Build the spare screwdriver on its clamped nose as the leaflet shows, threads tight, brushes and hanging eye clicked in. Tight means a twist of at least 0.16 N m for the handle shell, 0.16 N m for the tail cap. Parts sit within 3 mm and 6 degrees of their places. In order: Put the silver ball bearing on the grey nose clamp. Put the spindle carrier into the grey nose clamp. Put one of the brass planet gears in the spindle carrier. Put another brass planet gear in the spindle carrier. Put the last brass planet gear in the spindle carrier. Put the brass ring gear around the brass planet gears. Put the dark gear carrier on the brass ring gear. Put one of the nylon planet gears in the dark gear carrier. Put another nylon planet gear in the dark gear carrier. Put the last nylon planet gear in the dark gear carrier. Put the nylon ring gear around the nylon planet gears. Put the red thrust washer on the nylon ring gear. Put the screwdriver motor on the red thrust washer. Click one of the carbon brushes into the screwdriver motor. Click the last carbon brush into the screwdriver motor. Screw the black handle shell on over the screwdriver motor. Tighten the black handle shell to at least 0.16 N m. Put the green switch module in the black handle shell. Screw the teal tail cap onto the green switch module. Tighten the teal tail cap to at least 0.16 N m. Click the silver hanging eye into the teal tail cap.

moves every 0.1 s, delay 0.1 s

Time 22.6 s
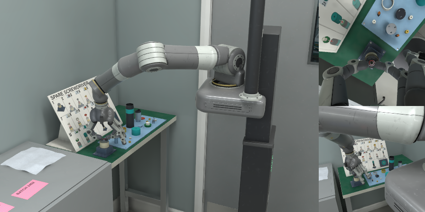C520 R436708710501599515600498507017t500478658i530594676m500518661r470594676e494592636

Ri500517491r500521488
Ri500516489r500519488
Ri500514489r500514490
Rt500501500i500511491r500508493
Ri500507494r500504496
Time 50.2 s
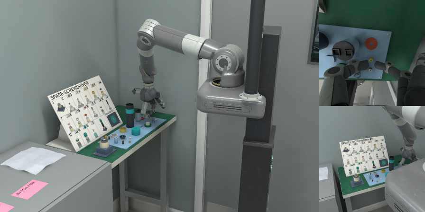C520 R488720815503600505543494590013t500481657i530625657m500517660r470625657e492587736

R501506500
hold
hold
Rt500504500m500496500
Rt500505500m500495500
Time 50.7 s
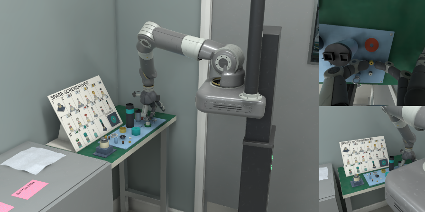C520 R489724815502600505543494590013t500481657i530625657m500517660r470625657e492590737

Rm500495500
Rt500504500m500495500
R500500500t500500501m500499500
Rt500500499i500499501m500497498r500498501
Rt500501498i500495504m500495497r500494505
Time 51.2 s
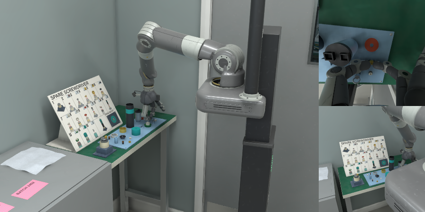C520 R489723815502600505543494590004t500485658i530625657m500512660r470625657e492589737

Rt500502498i500492507r500493506
Rt500503498i500492506r500492506
Ri500492506r500492506
Ri500493505r500492506
Ri500492505r500492505
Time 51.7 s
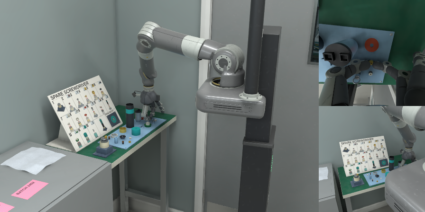C520 R489724815502600505543494590004t500484658i530614666m500511660r470614666e492590737

R500499500i500492505r500492505
R500497500i500493504r500493504
R500491500i500494503r500493504
R500483500i500495503
R500470500
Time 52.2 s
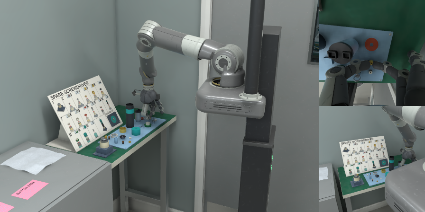C520 R489721815502600505543494590004t500484658i530603672m500511660r470603673e492588736

R499457500
R498448496499500500500
R496446492
R489452479
R481461465e496472461
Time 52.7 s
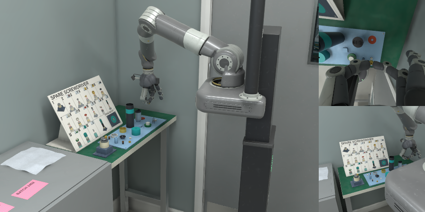C520 R487696812502600505543495590004t500484658i530601674m500511660r470601673e494572730

R475475455500501499500
R473487450
R473495449
R472499448499501500500
R472500448
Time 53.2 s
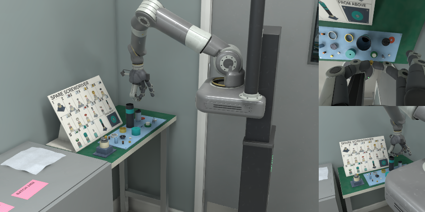C520 R474686787502600505544494590004t500484658i530601674m500511660r470601673e492560707

R473501448e496499459
R472500448
R472500448499501500500
R472500448
R473501449
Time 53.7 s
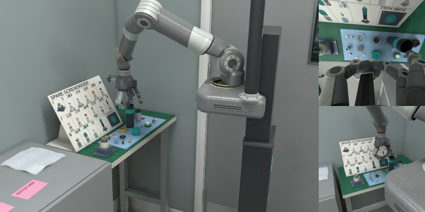C520 R458686758502600505546495589004t500484658i530601674m500511660r470601673e491558684

R473501449500501500500
R472500448e503508463
R472500448
R473502449
R475508453499501500500
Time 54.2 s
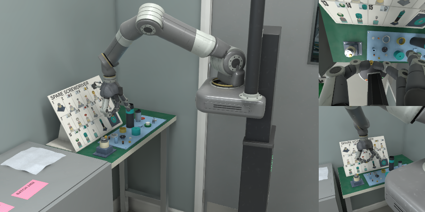C520 R445686732502600505547494588004t500484658i530601674m500511660r470601673e493561664

R477515458
R483526470
R490533482
R496529493
R499518498
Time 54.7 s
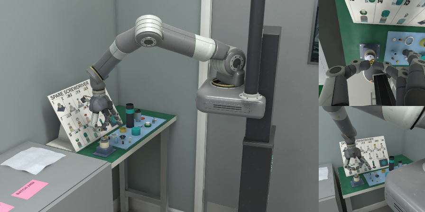C520 R434699712503600505547495588004t500484658i530601674m500511660r470601674e491571654

R501509499
R500504500
R500502501
hold
hold
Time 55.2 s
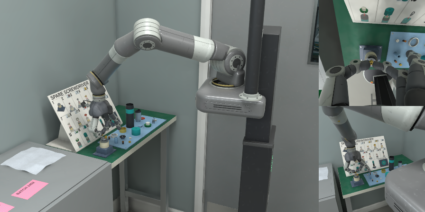C520 R434703711502600504547495588004t500484658i530601674m500511660r470601674e490574654

hold
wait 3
R500500500500498500500
R500501500500497500500
R500501500500496500500
R500501500500496500500
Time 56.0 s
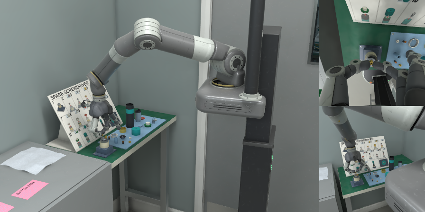C520 R434703711502600504545495589004t500484658i530601674m500511660r470601674e490574655

R500501501501497500500
R500502501
R501503500
R501503500
R500503500e498505499
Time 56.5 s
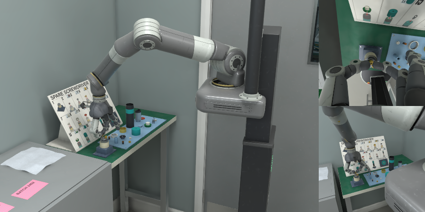C520 R434704711502600505541494591004t500484658i530601674m500511660r470601674e490574655

R500504500e498506499
hold
R500502500
hold
hold
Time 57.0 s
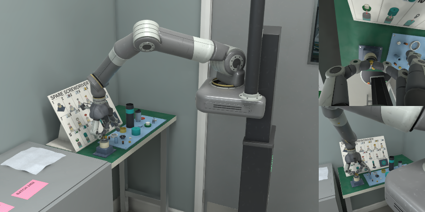C520 R434705712502600505541494591004t500484658i530601674m500511660r470601674e489576654

hold
Rt500502499m500498499
Rt500500501m500499500
Rt500498500m500502500
Rt500497500m500503500
Rt500496500m500504500
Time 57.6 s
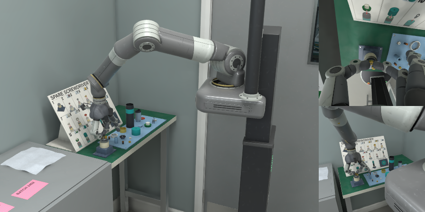C520 R434706711502600505541494591006t500483658i530601674m500512660r470601674e489576654

Rt500498500i500511493m500504500r500512493
Ri500516490r500516490
Ri500516489r500516489
Ri500513490r500513490
Ri500509493r500509493
